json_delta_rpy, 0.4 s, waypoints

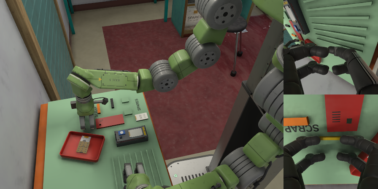R 567 -183 837, 8 0 -100, -3 100 0, 34, tips 19 -26 130, 18 24 130, -18 19 129, -18 -19 128. L 430 141 911, 20 -61 -77, 16 79 -59, 0, tips 0 0 147, 18 -11 108, -18 -11 109, -18 11 109. Base. Camera 434 463 1664, -11 -67 -73, -98 18 -2

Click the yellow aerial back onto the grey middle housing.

{"right": {"position": {"x": -0.2, "y": -0.8, "z": 6.5}, "grip": 0.15, "thumb": {"thumb_x": 0.0, "thumb_y": 4.0, "thumb_z": -1.6}, "index": {"index_x": 0.0, "index_y": -6.8, "index_z": -1.8}, "middle": {"middle_x": 0.0, "middle_y": -2.0, "middle_z": 0.0}, "ring": {"ring_x": 0.0, "ring_y": 1.1, "ring_z": -0.3}}, "left": {"position": {"x": 0.1, "y": 0.0, "z": -0.1}, "thumb": {"thumb_x": 0.6, "thumb_y": 0.4, "thumb_z": -0.5}, "index": {"index_x": 0.0, "index_y": 0.1, "index_z": -0.1}, "middle": {"middle_x": 0.0, "middle_y": -0.1, "middle_z": -0.1}, "ring": {"ring_x": 0.0, "ring_y": 0.1, "ring_z": -0.1}}, "base": {"forward": 0.2, "left": -0.2, "turn_left": 0.0}}
